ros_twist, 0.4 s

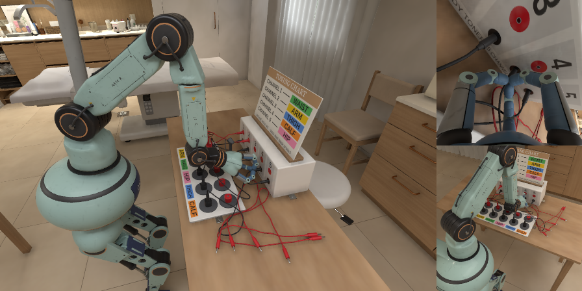R 510 -106 42, 85 1 -52, 27 -87 42, 4, tips 0 -10 132, 7 4 131, -11 5 132. Base. Camera 232 -704 612, 18 80 -57, 97 -24 -2

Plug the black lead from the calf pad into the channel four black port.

twist: {linear: {x: -0.025, y: 0.002, z: 0.000}, angular: {x: 0.00, y: 0.00, z: 0.00}}
gripper: {position: 0.007}
thumb: {thumb_x: 0.000, thumb_y: -0.021, thumb_z: 0.005}
index: {index_x: 0.021, index_y: 0.015, index_z: 0.007}
middle: {middle_x: -0.021, middle_y: 0.010, middle_z: 0.007}
cmd_vel: {linear: {x: 0.001, y: 0.000}, angular: {z: 0.001}}
